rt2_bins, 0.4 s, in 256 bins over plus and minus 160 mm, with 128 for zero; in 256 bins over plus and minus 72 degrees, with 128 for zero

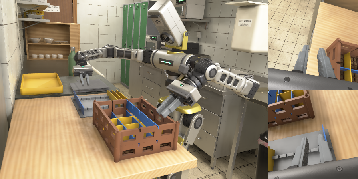R 535 -208 161, 19 77 -61, 97 -24 -1, 20. L 573 447 227, 75 -16 -64, -21 -98 0, 20. Base. Camera 1075 920 497, -60 -75 -28, -79 61 6

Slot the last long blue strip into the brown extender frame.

0 137 81 86 128 127 128 208 128 128 128 128 128 128 209 128 128 128
